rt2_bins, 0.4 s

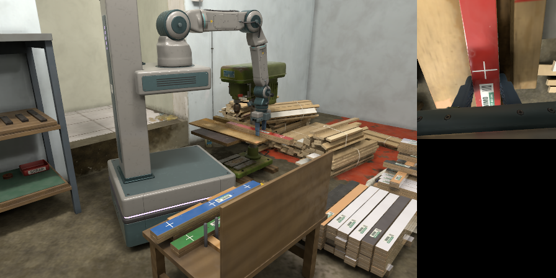R 543 55 320, 0 0 -100, 95 30 0, 40. Base. Camera -357 -1255 831, 39 86 -33, 91 -42 -1

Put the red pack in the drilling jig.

0 129 129 126 128 128 128 187 128 128 128
